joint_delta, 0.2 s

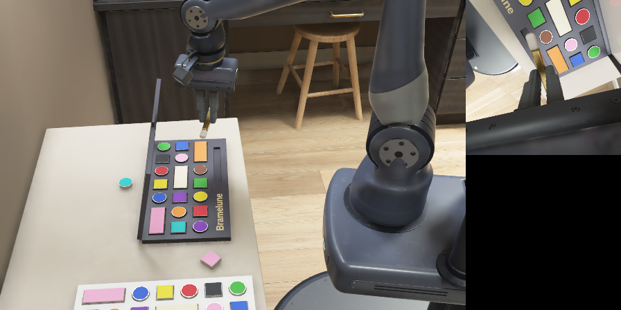R joints 10 16 99 1 65 -98, 420 -58 134, 1 1 -100, 100 -4 1, 10. Torso joints 409. Base. Camera 252 829 781, 10 -76 -64, -99 -13 -1

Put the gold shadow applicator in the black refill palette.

R498534555494413440498
